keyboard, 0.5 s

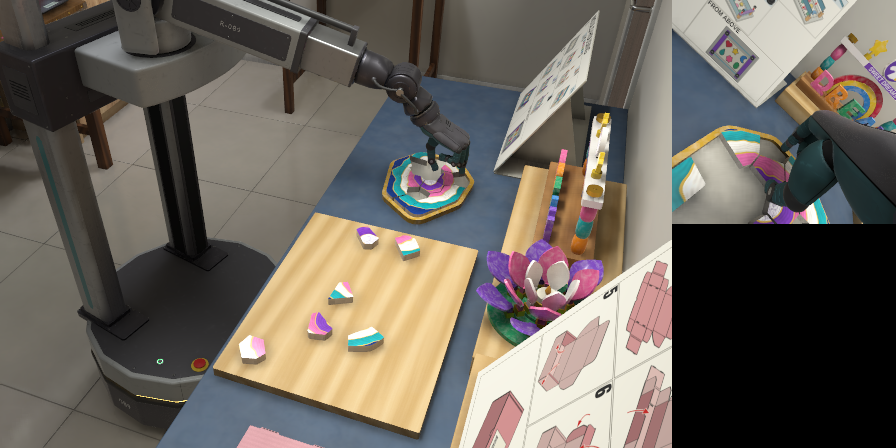R 256 831 1261, 1 100 -1, 97 -1 -26, 24, tips 15 17 122, 16 77 123, 6 36 87, -9 32 79, -18 32 69. Base. Camera 1682, 0 62 79, 100 0 0

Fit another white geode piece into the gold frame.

> r3 z12 thumb 0 -11 1 index 0 13 -1
